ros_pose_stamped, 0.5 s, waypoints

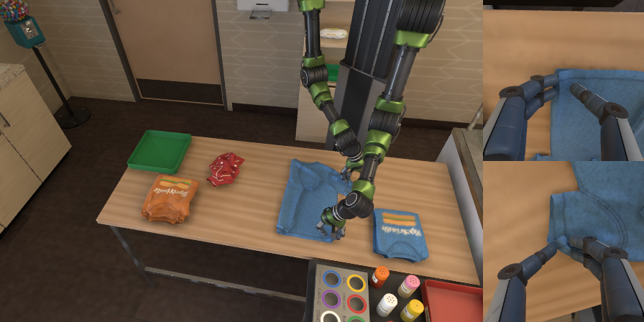R 245 235 34, 0 -3 -100, 26 -96 3, 17, tips 0 -18 145, 12 16 147, -12 17 147. L 531 341 33, -1 2 -100, 53 -85 -2, 16, tips 0 17 146, 12 -16 146, -12 -16 147. Base. Camera 1184 652 1190, -42 -54 -73, -75 66 -6
right_pose: {position: {x: 0.2449, y: 0.2355, z: 0.0343}, orientation: {x: 0.991, y: 0.133, z: 0.000, w: 0.013}}
right_gripper: {position: 0.0173}
right_thumb: {thumb_x: 0.0000, thumb_y: -0.0181, thumb_z: 0.1455}
right_index: {index_x: 0.0115, index_y: 0.0161, index_z: 0.1466}
right_middle: {middle_x: -0.0115, middle_y: 0.0166, middle_z: 0.1466}
left_pose: {position: {x: 0.5309, y: 0.3408, z: 0.0329}, orientation: {x: -0.961, y: -0.277, z: 0.005, w: 0.010}}
left_gripper: {position: 0.0160}
left_thumb: {thumb_x: 0.0000, thumb_y: 0.0171, thumb_z: 0.1455}
left_index: {index_x: 0.0115, index_y: -0.0158, index_z: 0.1465}
left_middle: {middle_x: -0.0115, middle_y: -0.0162, middle_z: 0.1468}
base: {forward: 0.0000, left: 0.0000, turn_left: 0.000}

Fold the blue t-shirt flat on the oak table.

right_pose: {position: {x: 0.2449, y: 0.2359, z: 0.0175}, orientation: {x: 0.990, y: 0.138, z: 0.002, w: 0.013}}
right_gripper: {position: 0.0174}
right_thumb: {thumb_x: 0.0000, thumb_y: -0.0182, thumb_z: 0.1454}
right_index: {index_x: 0.0115, index_y: 0.0162, index_z: 0.1465}
right_middle: {middle_x: -0.0115, middle_y: 0.0158, middle_z: 0.1465}
left_pose: {position: {x: 0.5314, y: 0.3410, z: 0.0174}, orientation: {x: -0.961, y: -0.277, z: 0.003, w: 0.011}}
left_gripper: {position: 0.0163}
left_thumb: {thumb_x: 0.0000, thumb_y: 0.0176, thumb_z: 0.1455}
left_index: {index_x: 0.0115, index_y: -0.0163, index_z: 0.1464}
left_middle: {middle_x: -0.0115, middle_y: -0.0163, middle_z: 0.1467}
